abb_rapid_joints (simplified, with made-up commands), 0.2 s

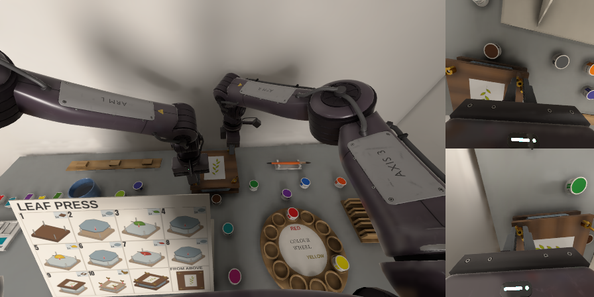R joints 98 4 -116 52 -74 21 50, 609 -69 75, -1 -1 -100, -100 2 1, 13. L joints 116 16 -129 102 -55 18 -2, 466 77 73, 0 1 -100, -9 100 1, 13. Torso joints 690. Base. Camera 136 -5 600, 67 -4 -74, -6 -100 0
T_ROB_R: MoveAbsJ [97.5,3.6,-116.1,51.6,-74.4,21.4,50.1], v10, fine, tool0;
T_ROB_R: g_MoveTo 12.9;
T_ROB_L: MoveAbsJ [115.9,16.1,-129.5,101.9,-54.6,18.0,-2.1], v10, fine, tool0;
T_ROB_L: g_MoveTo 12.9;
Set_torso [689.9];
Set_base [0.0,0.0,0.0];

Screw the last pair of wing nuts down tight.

T_ROB_R: MoveAbsJ [98.4,3.0,-118.5,52.1,-72.6,23.4,66.4], v50, fine, tool0;
T_ROB_R: g_MoveTo 41.9;
T_ROB_L: MoveAbsJ [113.3,17.8,-126.0,101.3,-58.3,16.2,-18.8], v80, fine, tool0;
T_ROB_L: g_MoveTo 41.9;
